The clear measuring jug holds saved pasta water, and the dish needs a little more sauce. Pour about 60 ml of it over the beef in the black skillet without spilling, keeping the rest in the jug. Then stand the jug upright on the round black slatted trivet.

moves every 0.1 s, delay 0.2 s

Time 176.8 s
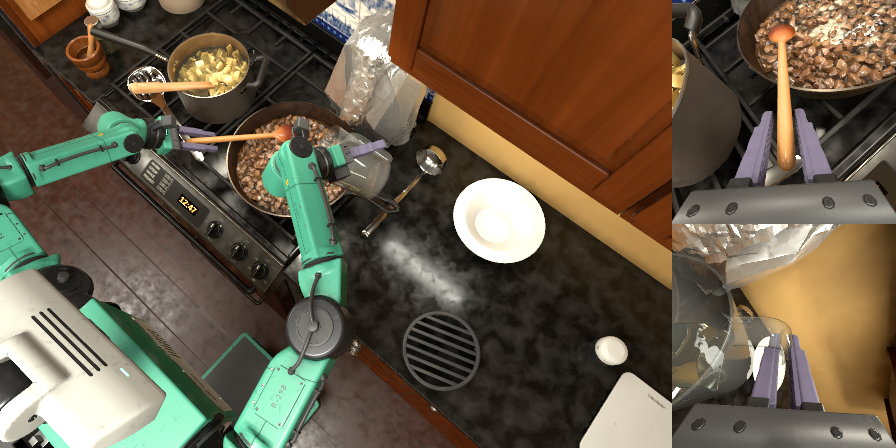C568 R525702375577539550552416485010e496669275 L425748405568567529523517404026e344678332

R500498497
hold
hold
hold
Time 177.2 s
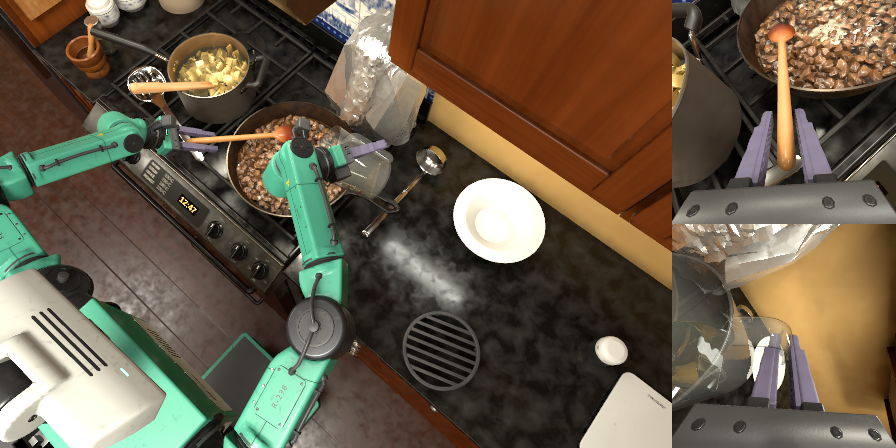C568 R525702375577539550552416485010e496668275 L425748405568567529523517404026e344678332

hold
hold
hold
hold
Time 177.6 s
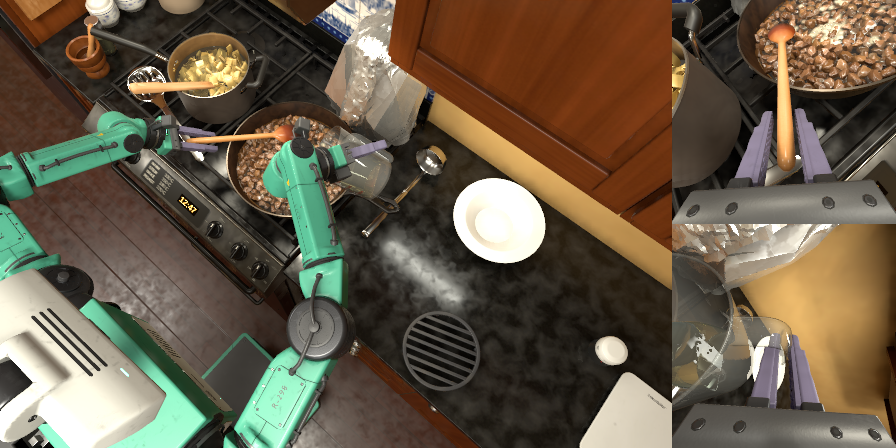C568 R525702375577539550552416485010e496668275 L425748405568567529523517404026e344678332

hold
hold
hold
hold
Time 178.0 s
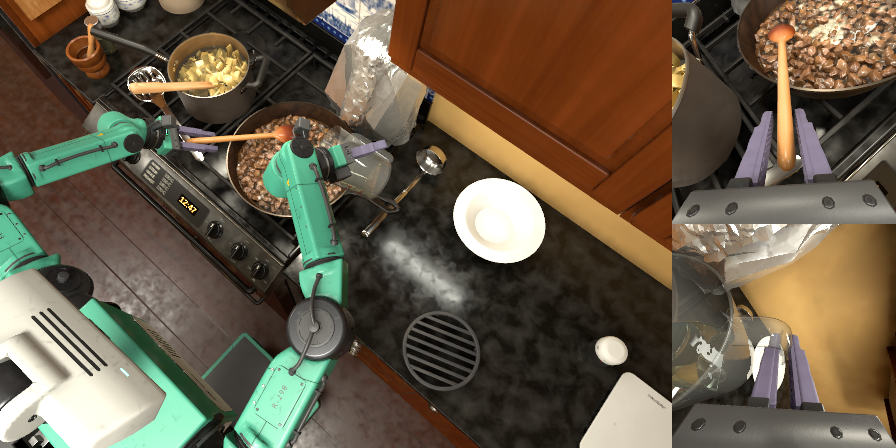C568 R525702375577539550552416485010e496668275 L425748405568567529523517404026e344678332

hold
hold
hold
hold
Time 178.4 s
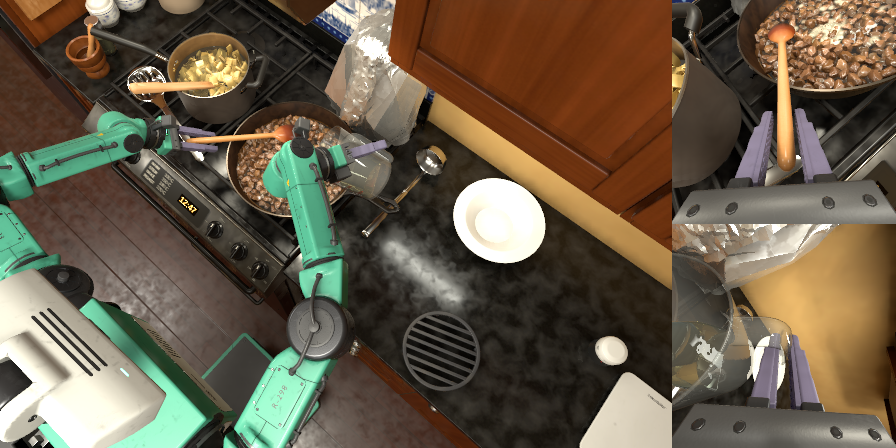C568 R525702375577539550552416485010e496668275 L425748405568567529523517404026e344678332

hold
hold
hold
hold
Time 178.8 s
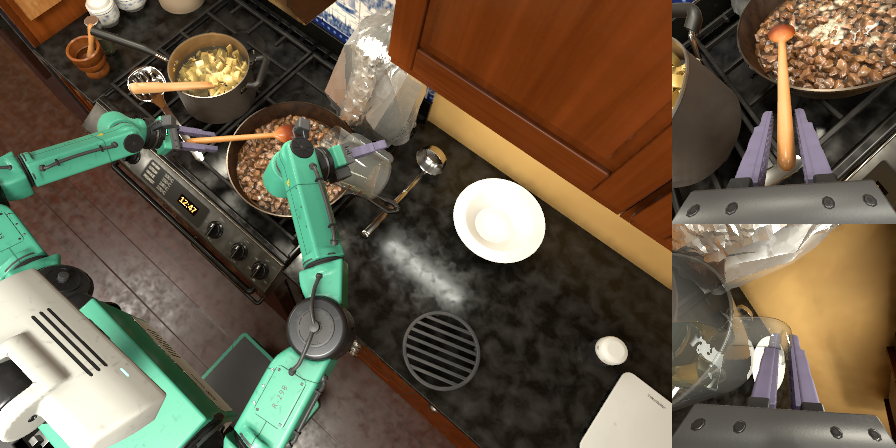C568 R525702375577539550552416485010e496668275 L425748405568567529523517404026e344678332

hold
hold
hold
hold
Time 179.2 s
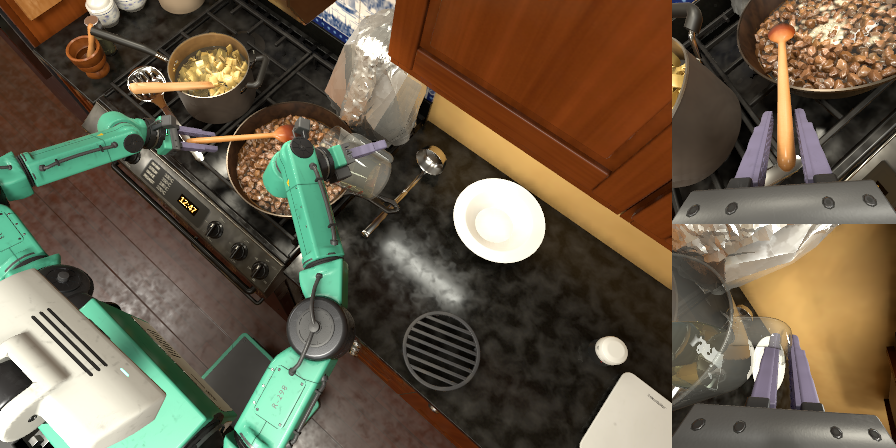C568 R525702375577539550552416485010e496668275 L425748405568567529523517404026e344678332

hold
hold
hold
hold
